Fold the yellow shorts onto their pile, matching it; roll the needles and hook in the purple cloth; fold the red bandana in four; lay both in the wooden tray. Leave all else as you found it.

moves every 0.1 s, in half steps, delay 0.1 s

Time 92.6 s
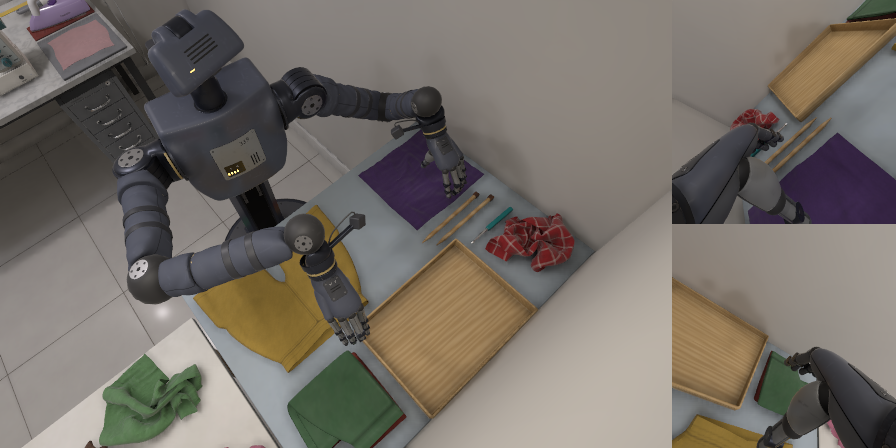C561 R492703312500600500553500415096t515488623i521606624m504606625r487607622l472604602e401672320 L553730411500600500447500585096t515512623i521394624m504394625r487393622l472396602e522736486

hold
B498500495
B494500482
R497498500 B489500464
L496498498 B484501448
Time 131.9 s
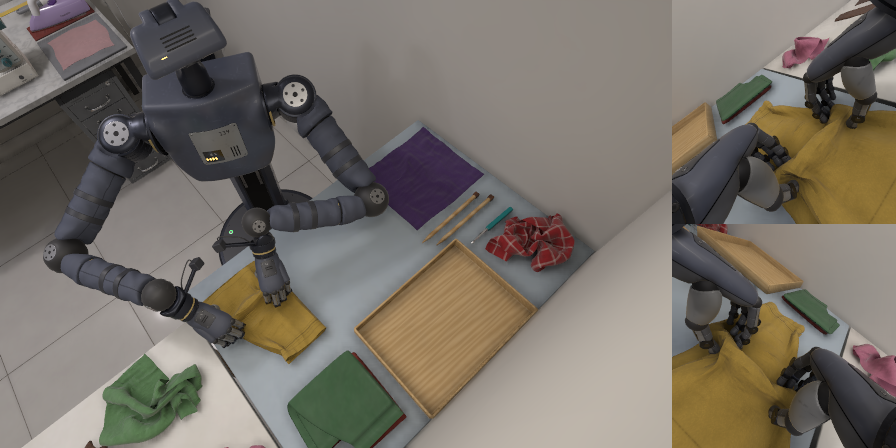C561 R415754319512598513585496447028t515524625i521565625m504567625r487561622l473566610e314715354 L436754338485598490462504592022t515474624i521441625m505434625r488436622l472438609e508727394

Rt500506500i500497501m500495500r500495500l500494500 Lt500494500i500506500m499505500r500505500l500505500
Rt500506500i500496500m500495500r500494500l500494500 Lt500493500i500506500m500505500r500505500l500505500
Rt499506500i500493500m500495500r500494500l500494500 Lt500493499i500507499m500505500r500506500l500506500
Rt499506500i500493500m499495500r500494500l500494500 Lt500492499i500508498m500505500r500506500l501506500
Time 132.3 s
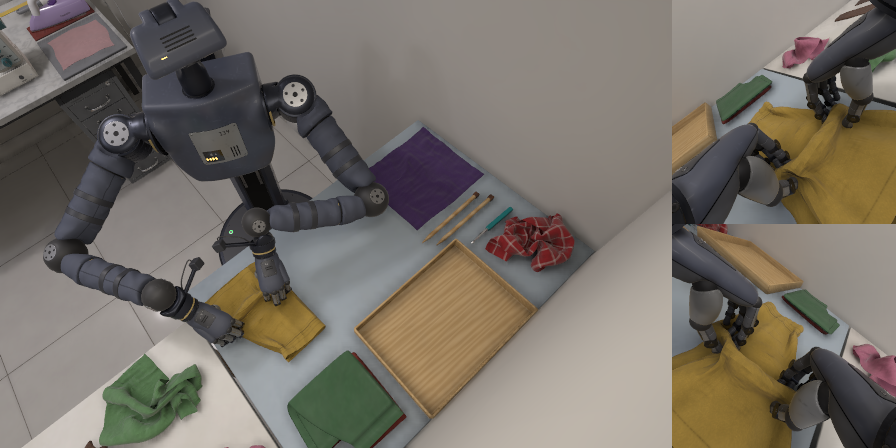C561 R415754319512598513585496447018t516529625i521561626m505563625r487555622l472559610e314715354 L436754338485598490462504592013t515470625i521446626m504439625r488442622l472444609e508727394

Rt499507500i500493500m499495500r500494500l500494500 Lt500491499m500505500r500506499l501505500
Rt500508499i500492499m500495500l500494499 Lt499497499i500502499m500505500r500507499
Ri500491499m500494500 Li499502499m500506500r500506499
Rt500504499i500491498m500494500 Lm500506499
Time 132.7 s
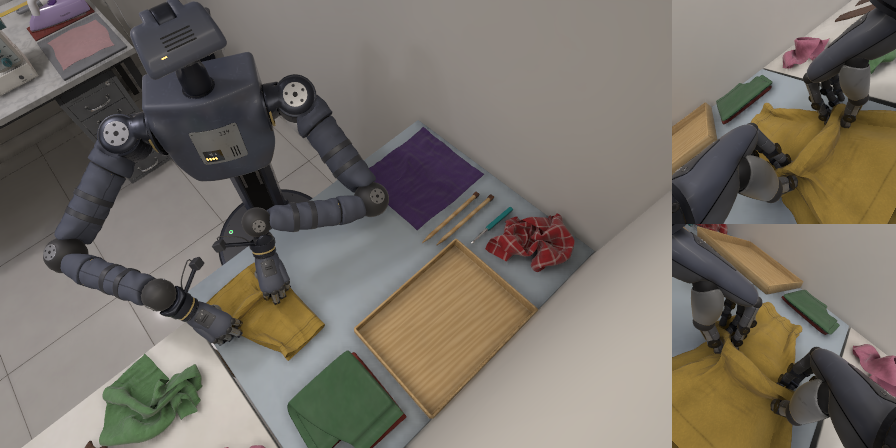C561 R415753319512598513585496447010t515533626i522556627m504558626r487548622l472551610e314715354 L436754338485598490462504592008t516469626i522449626m504443626r487448622l473450610e508727394

Rt500507498i499495498m500498499 Lm500504499
Rt501522494i498488496m500495497 Lt501482495i499508497m500504498r500502500
Rt503535486i497482492m501492495 Lt503469488i499515493m501507496
Rt505544478i497477489m501489494 Lt504460481i498520490m501509494
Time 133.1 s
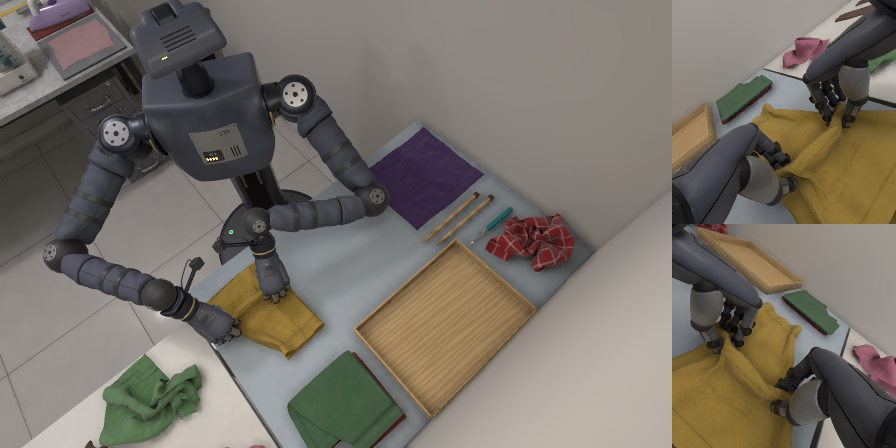C561 R415753319512598513585496447007t515532626i521552626m504556626r487547622l472549609e314715354 L436754338485598490462504592006t515469625i521449626m504447626r487451622l473451609e507727394

Lm501509495
Rt505543479m500488495 Li493518492
Li496520491
Lt504464482i497522490m500510496
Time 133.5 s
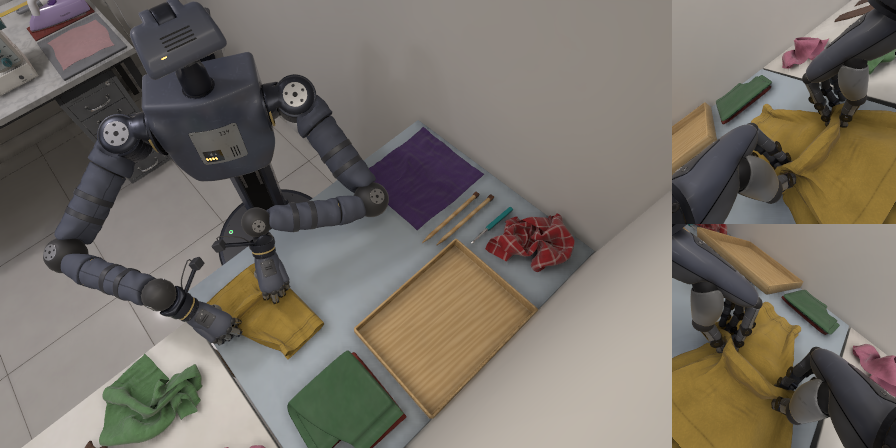C561 R415754319512598513585496447005t515535625i522553626m504556626r487547622l472549609e314715354 L436754338485598490462504592002t516464624i522448626m504447625r487452622l473451609e507727394

Li497522489
Lt505463481m501511495
Li497522489m501511495
hold
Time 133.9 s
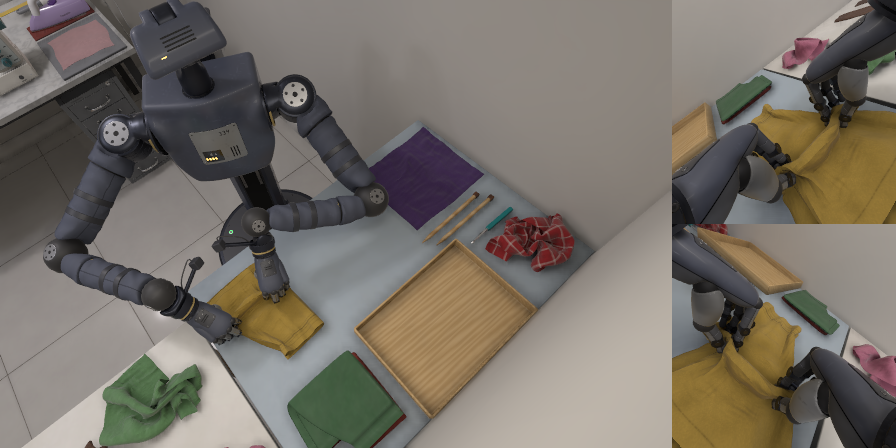C561 R415753319512598513585496447005t515535625i522553627m503556626r487547622l472549609e314715354 L436754338485598490462504592001t515465624i521449626m504447625r487452622l473451609e507727394

hold
hold
Lt504462481
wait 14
R496500498 L503500500
R496492498500500500500 L503490500
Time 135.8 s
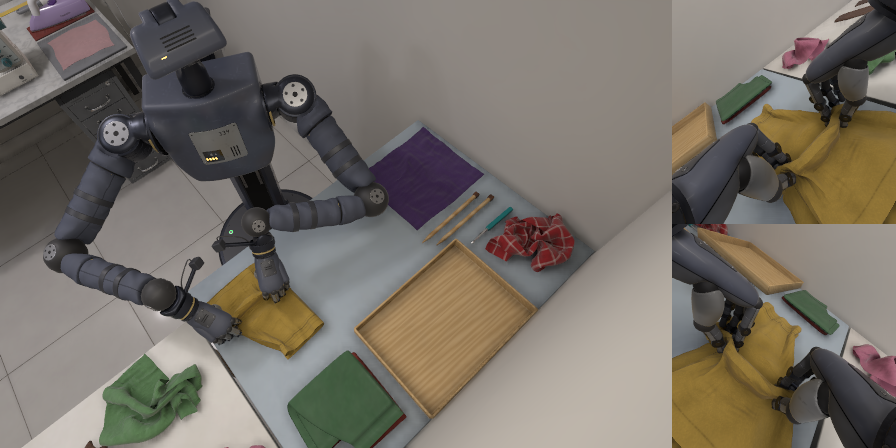C561 R415753319512598513585496447005t515535625i522553627m503556626r487547622l472549609e314715354 L436754338485598490462504592001t515464624i522449626m503448625r487452622l473451609e507727394

R498476497499500498500 L503476500499500498500i496523489
R498460497 L501460502e500478487
R498450497499502498500 L501452502497498500500e501474484
R498450497498502497500 L503450500496498498500m502512494
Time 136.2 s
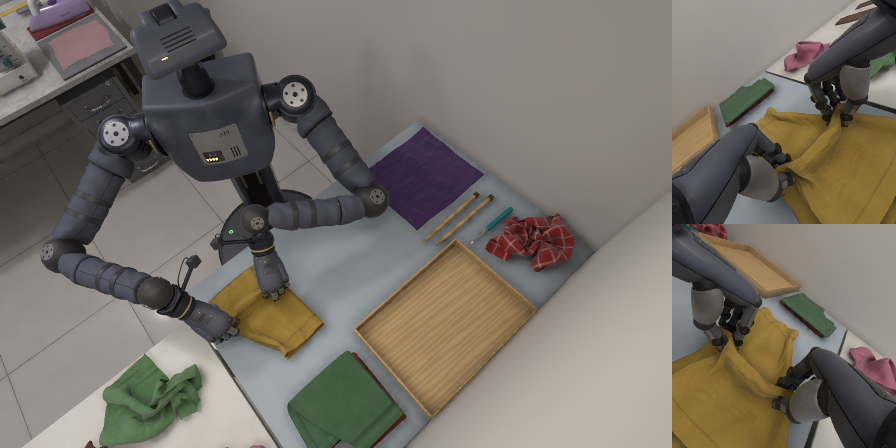C561 R415749319513598512585495447004t515535625i522554627m503556626r487547622l472549609e313713354 L436749338486598489462505592001t515464624i522448626m503448626r487453622l473451609e507725392

R499452496498500497500 L503452500496500498500t505462481
R499450496498500497500 L503452500496500498500i496524488
R502448496496502495500 L504452499496500498500
R500450497496502495500 L504452499495498496500
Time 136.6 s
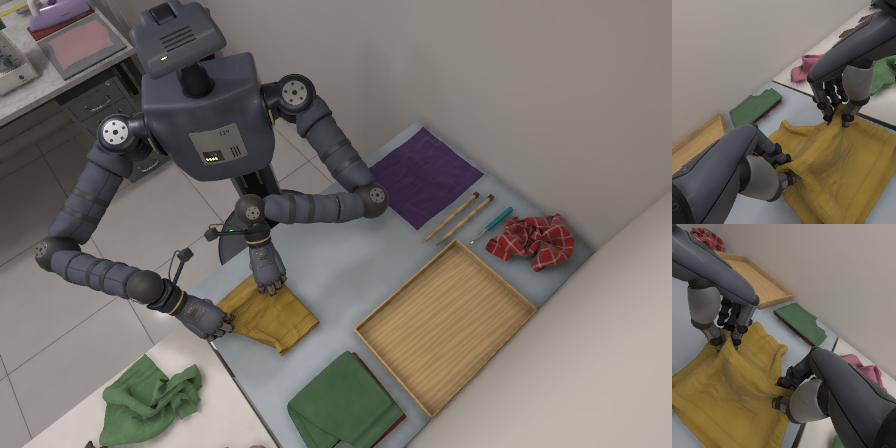C561 R415738319516598511584492446004t515536625i522554627m503556626r487547622l472549609e313709353 L436738338487598486461508592001t515464624i522448626m503448626r487453622l473451609e507720389

R501452494496500495500 L503452498495498496500e500470483
R501454494496500495500 L503456498494500499500t505462481e505462486
R501466494 L503466498496500498500e506460488
R502476496498502497500 L503478498e507470492
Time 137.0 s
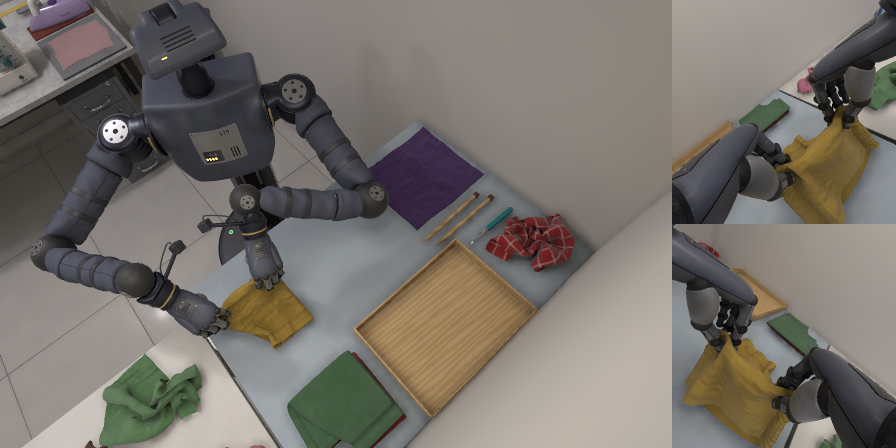C561 R415729318520598508583488446004t515536625i522554627m503556626r487547622l472549609e313706352 L437728337488598482461512591001t515463624i522448626m503447626r487453622l473451609e507714386

R500488497 L502490499e502484496
Le502492499
hold
hold
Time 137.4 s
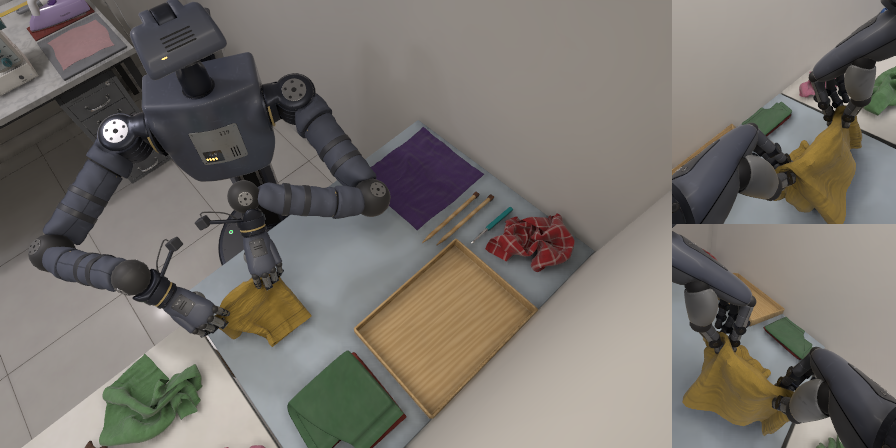C561 R416725317521597507583486445004t515536625i522554627m503556626r487547622l472549609e313705351 L437725337489598481461513591001t515463625i522448626m503447626r487453622l473451609e507709385

hold
hold
hold
hold
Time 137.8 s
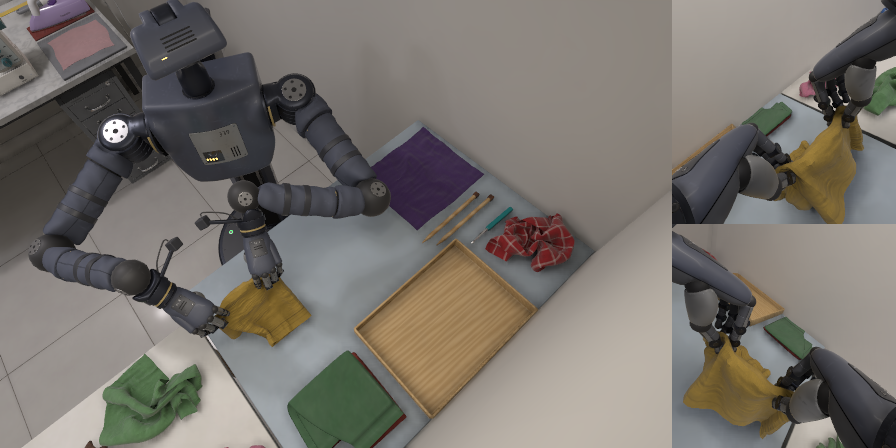C561 R416725317521597507583486445004t515536625i522554627m503556626r487547622l472549609e313705351 L437725337489598481460513591001t515463625i522448626m503447626r487453622l473451609e507709385

hold
hold
hold
hold
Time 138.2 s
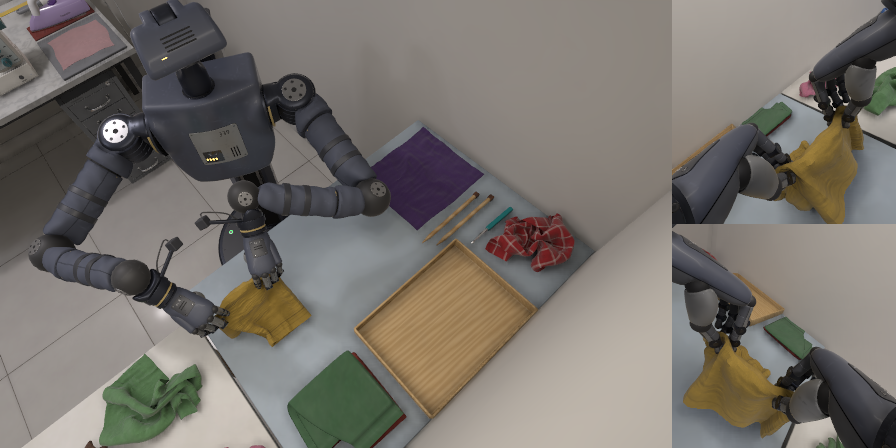C561 R416725317521597507583486445004t515536625i522554627m503556626r487547622l472549609e313705351 L437725337489598481460513591001t515463625i522448626m503447626r487453622l473451609e507709385

hold
hold
hold
hold
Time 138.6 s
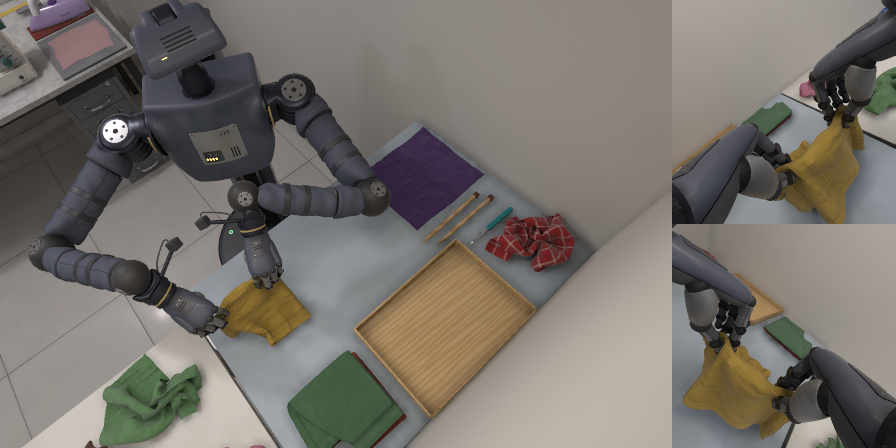C561 R416725317521597507583486445004t515536625i522554627m503556626r487547622l472549609e313705351 L437725337489598481460513591001t515463625i522448626m503447626r487453622l473451609e507709385

hold
hold
hold
hold
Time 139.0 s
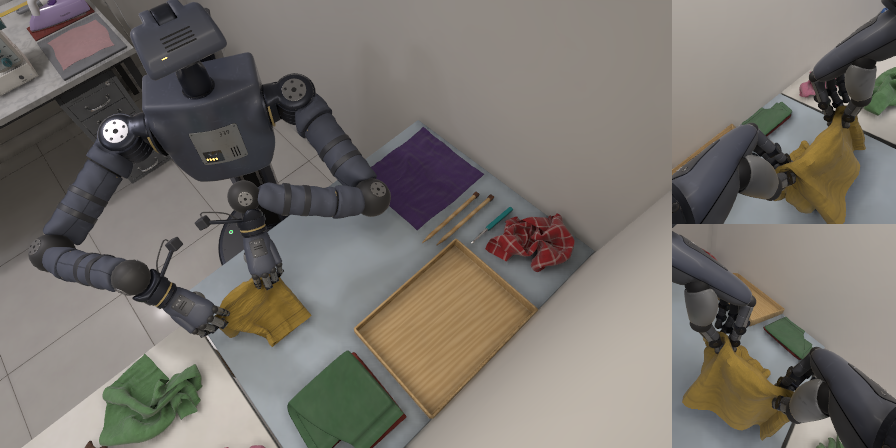C561 R416725317521597507583486445004t515536625i522554627m503556626r487547622l472549609e313705351 L437725337489598481460513591001t515463625i522448626m503447626r487453622l473451609e507709385

hold
hold
hold
hold
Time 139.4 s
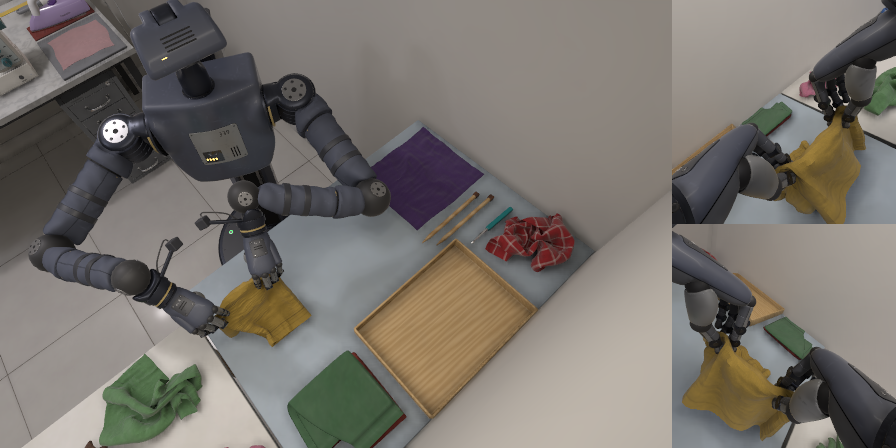C561 R416725317521597507583486445004t515536625i522554627m503556626r487547622l472549609e313705351 L437725337489598481460513591001t515463625i522448626m503447626r487453622l473451609e507709385

hold
L501498502
hold
hold
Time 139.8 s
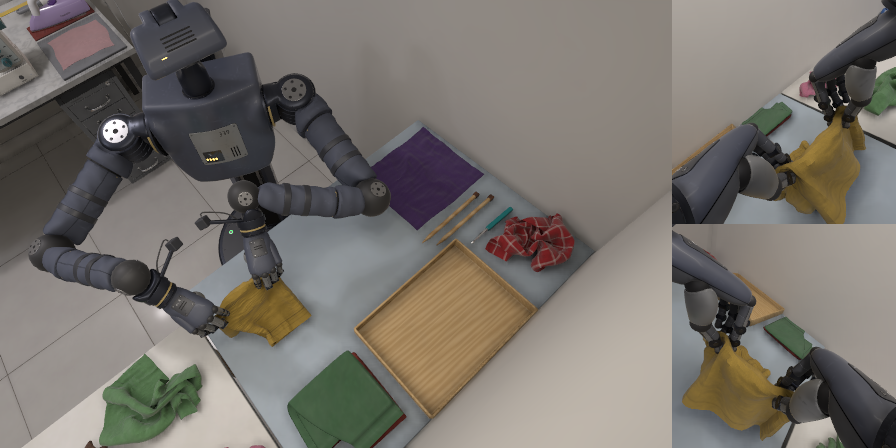C561 R416725317521597507583486445004t515536625i522554627m503556626r487547622l472549609e313705351 L438725337489598481460513591001t515463625i522448626m503447626r487453622l473451609e507709385

hold
hold
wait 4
R500484497499500498500 L503486498497500500500e506480498
R502466493496500495500e499482496 L506468495493498498500e511456494
